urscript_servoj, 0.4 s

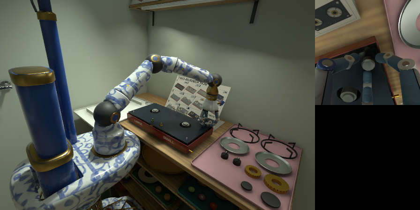R joints -9 52 -57 78 43 73 88, 557 -220 88, 0 -1 -100, -76 -65 1, 35, tips 0 -25 147, 22 13 147, -22 13 147. Torso joints 478. Base. Camera -230 -584 527, 66 65 -38, 71 -70 4
servoj([-0.1492, 0.9052, -0.9947, 1.3693, 0.7531, 1.2666, 1.5444])
rq_move(192)
set_thumb([0.000, -0.025, 0.147])
set_index([0.022, 0.013, 0.147])
set_middle([-0.022, 0.013, 0.147])
set_torso([0.478])
set_base([0.000, 0.000, 0.0000])

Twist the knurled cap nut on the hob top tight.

servoj([-0.0796, 0.8328, -0.8391, 1.3720, 0.6226, 1.2051, 0.7418])
rq_move(193)
set_index([0.022, 0.012, 0.146])
set_base([0.000, 0.000, 0.0001])
